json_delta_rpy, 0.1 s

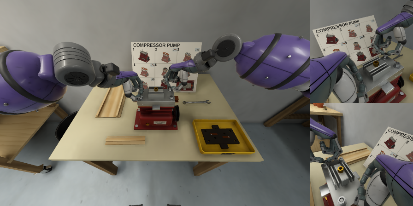R 516 -64 195, -26 33 -91, 78 62 0, 2, tips 18 34 107, 19 57 108, 7 45 67, -10 42 59. L 470 54 196, -9 -41 -91, -97 23 -1, 2, tips 18 -33 107, 19 -57 108, 7 -44 67, -10 -42 59. Base. Head 0 48. Camera 181 0 477, 67 0 -74, 0 -100 0

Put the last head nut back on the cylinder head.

{"right": {"position": {"x": 0.0, "y": 0.0, "z": -0.8}, "grip": 0.00}, "left": {"position": {"x": 0.3, "y": 0.0, "z": -1.3}, "grip": 0.00}}
